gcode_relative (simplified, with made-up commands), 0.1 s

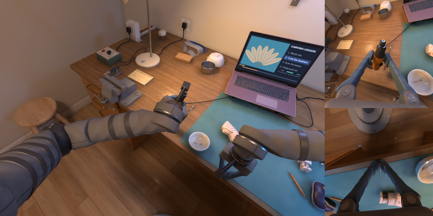R 331 -219 16, 0 0 -100, 64 76 0, 8. L 564 -25 154, 79 -16 -59, -45 -81 -37, 31. Camera 97 6 663, 64 5 -76, 8 -100 0

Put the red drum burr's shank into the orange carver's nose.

T1 G91 G1 X0.0 Y0.1 Z0.0 A-0.2 B0.0 C0.3 S9.0
T2 G91 G1 X0.0 Y0.0 Z0.0 A0.0 B0.0 C0.0 S0.4
